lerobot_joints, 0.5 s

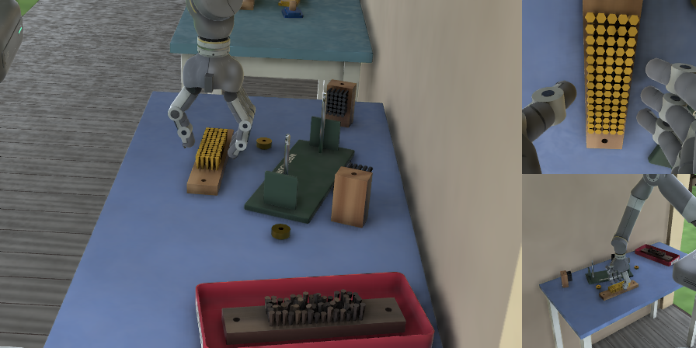R joints -14 43 6 117 -18 24 34, 500 148 59, 0 0 -100, 98 -19 0, 68, tips 0 -47 176, 30 45 178, 0 45 178, -30 44 178. Torso joints 851. Camera 414 -1291 729, 11 88 -46, 99 -11 4
{"j1.pos": -13.7, "j2.pos": 43.4, "j3.pos": 5.7, "j4.pos": 116.9, "j5.pos": -17.5, "j6.pos": 23.6, "j7.pos": 33.8, "grip.pos": 45, "thumb_x.pos": 0.0, "thumb_y.pos": -46.5, "thumb_z.pos": 175.5, "index_x.pos": 30.3, "index_y.pos": 44.7, "index_z.pos": 178.0, "middle_x.pos": 0.0, "middle_y.pos": 44.6, "middle_z.pos": 178.1, "ring_x.pos": -30.3, "ring_y.pos": 44.4, "ring_z.pos": 178.3, "t1.pos": 850.8}

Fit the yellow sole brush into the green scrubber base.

{"j1.pos": -14.5, "j2.pos": 47.6, "j3.pos": 4.6, "j4.pos": 115.7, "j5.pos": -17.0, "j6.pos": 19.8, "j7.pos": 35.2, "grip.pos": 45, "thumb_x.pos": 0.0, "thumb_y.pos": -47.7, "thumb_z.pos": 175.5, "index_x.pos": 30.3, "index_y.pos": 44.3, "index_z.pos": 177.9, "middle_x.pos": 0.0, "middle_y.pos": 45.0, "middle_z.pos": 178.2, "ring_x.pos": -30.3, "ring_y.pos": 44.7, "ring_z.pos": 178.4, "t1.pos": 850.9}
